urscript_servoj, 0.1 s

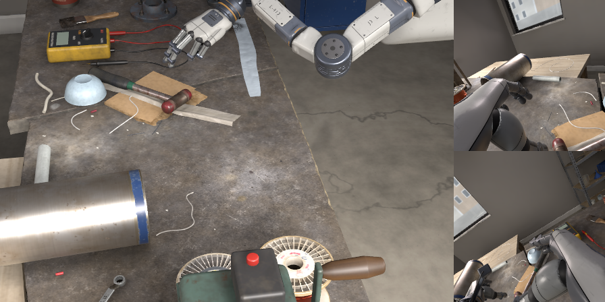R joints 48 62 -37 136 35 -53 125, 475 -88 297, 43 85 -31, 89 -45 3, 96, tips 15 -12 123, 21 106 124, 4 106 125, -13 107 122, -28 104 102. L joints 60 23 -55 91 0 -95 93, 612 150 157, 49 1 -87, -60 -72 -35, 77, tips 15 -1 125, 24 -93 126, 6 -93 126, -10 -40 66, -21 -39 60. Torso joints 482. Camera 714 1622 1000, -11 -79 -60, -99 14 0
servoj([0.8326, 1.0826, -0.6516, 2.3664, 0.6187, -0.9212, 2.1824]) # right
rq_move(0) # right
set_thumb([0.015, -0.012, 0.123]) # right
set_index([0.021, 0.106, 0.124]) # right
set_middle([0.004, 0.106, 0.125]) # right
set_ring([-0.013, 0.107, 0.122]) # right
set_little([-0.028, 0.104, 0.102]) # right
servoj([1.0496, 0.4005, -0.9666, 1.5927, 0.0031, -1.6641, 1.6271]) # left
rq_move(51) # left
set_thumb([0.015, -0.001, 0.125]) # left
set_index([0.024, -0.093, 0.126]) # left
set_middle([0.006, -0.093, 0.126]) # left
set_ring([-0.010, -0.040, 0.066]) # left
set_little([-0.021, -0.039, 0.060]) # left
set_torso([0.482])

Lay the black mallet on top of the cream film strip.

servoj([0.8333, 1.0813, -0.6521, 2.3664, 0.6183, -0.9228, 2.1824]) # right
servoj([1.0495, 0.4111, -0.9598, 1.6059, 0.0105, -1.6721, 1.6200]) # left
rq_move(42) # left
set_thumb([0.015, 0.001, 0.124]) # left
set_index([0.024, -0.094, 0.126]) # left
set_middle([0.006, -0.095, 0.126]) # left
